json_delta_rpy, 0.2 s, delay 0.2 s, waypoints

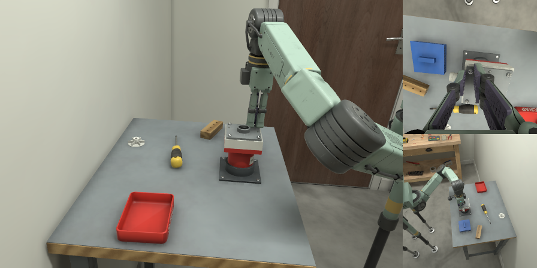R 575 -169 141, 0 0 -100, 6 100 0, 15. Base. Camera 804 616 473, -10 -90 -43, -99 9 4

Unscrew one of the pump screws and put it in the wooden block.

{"arm": {"position": {"x": -2.9, "y": -4.6, "z": -0.1}, "rotation": {"roll": 0.0, "pitch": 0.0, "yaw": -52.3}}, "base": {"forward": -0.3, "left": 0.2, "turn_left": 0.0}}
